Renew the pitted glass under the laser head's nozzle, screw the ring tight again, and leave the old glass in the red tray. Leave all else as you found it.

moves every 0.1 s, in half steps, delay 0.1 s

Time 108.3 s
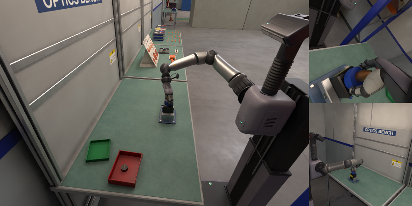C533 R530646470500600500514500401045t508510604i521568605m506568605r492536546e594585504

R506496497500514500500
R504498497500500500500t517535490i496483497
hold
Rt518535489m498485496
hold
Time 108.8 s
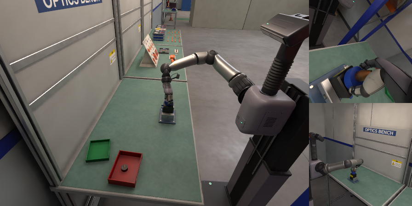C533 R530646470500600500512500401045t510510604i520568605m506568605r492536546e595585504

hold
R504496497t512532492i497484497m500487497
Rt508515498i498493499m500494499e505506505
R504494497t500499500i500501500m501500500
R504490497t500498500i500502500m500502500e505510507
R504478497t501498500i500503500m500503500
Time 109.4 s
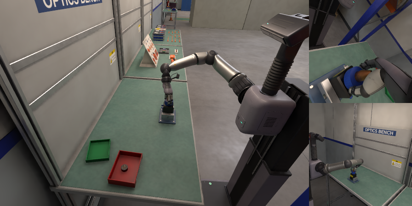C533 R530646470501600499512499401047t509509604i520569605m505568605r492536546e595586504

R504462497t501497500i500504500m500504500
R504436497503500506500t502491499i500509500m500509500r500499503
R506412497504500514500t502494500i500506500m500507500r500499504
R517402495509498531500t502490500i500512500m500513500r500499504
R531402491511498547500t502488499i499509500m500513500r500499505
